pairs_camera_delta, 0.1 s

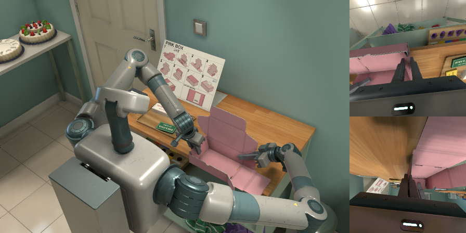R 311 186 1699, -65 13 75, -61 50 -62, 3. L 104 162 1741, 26 54 80, -79 -36 50, 19. Base. Camera 1301, -5 -76 -64

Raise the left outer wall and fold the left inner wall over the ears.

R: position x=+3 y=+2 z=+1 rotation rx=+0.4 ry=+0.5 rz=-0.2 grip=-3 | L: position x=-1 y=-1 z=+0 rotation rx=-0.2 ry=-0.1 rz=+0.3 grip=-8 | base forward=+0 left=+0 turn_left=+0.0
